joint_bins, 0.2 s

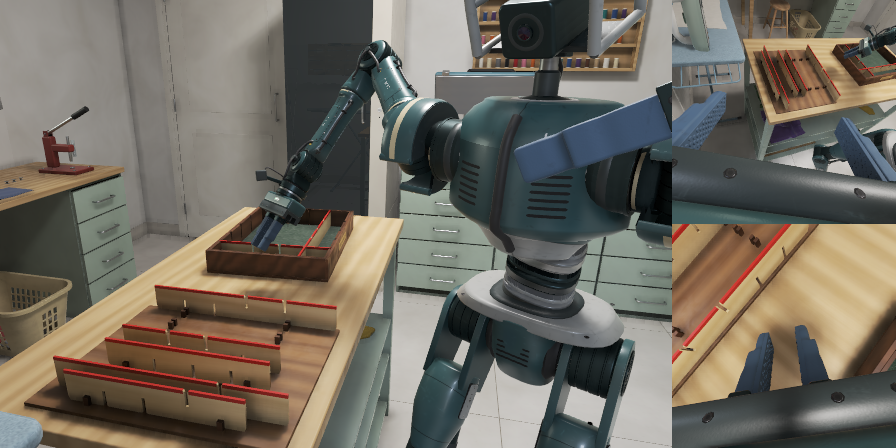R joints 46 138 -100 129 11 4 -100, 201 -536 130, 63 -9 -77, -17 -99 -2, 24. L joints 86 47 -42 75 -53 92 -43, 504 204 472, 6 -89 -46, -100 -7 0, 110. Torso joints 416. Base. Camera 837 311 523, -69 -65 -31, -69 72 0

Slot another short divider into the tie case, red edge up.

122 101 159 147 149 60 153 55 128 128 128 128 128 128 128 255 128 128 128 128
